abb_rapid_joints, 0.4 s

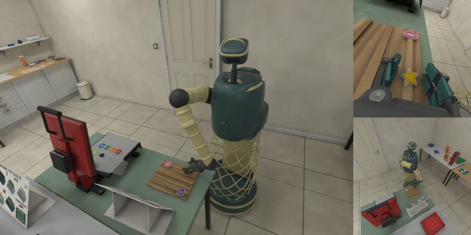R joints 119 -10 31 118 -72 -74 6, 519 -107 50, 3 -79 -61, -100 -4 -1, 62. Torso joints 631. Base. Camera 1267 528 1149, -61 -57 -55, -62 78 -11
MoveAbsJ [118.6,-10.1,30.6,118.0,-71.5,-74.0,6.4], vmax, fine, tool0;
g_MoveTo 62.1;
Set_torso [630.5];
Set_base [0.0,0.0,0.0];

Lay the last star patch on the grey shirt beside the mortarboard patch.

MoveAbsJ [118.0,-9.6,30.9,117.8,-72.2,-74.4,6.6], vmax, fine, tool0;
g_MoveTo 40.1;
Set_base [0.1,0.0,0.0];
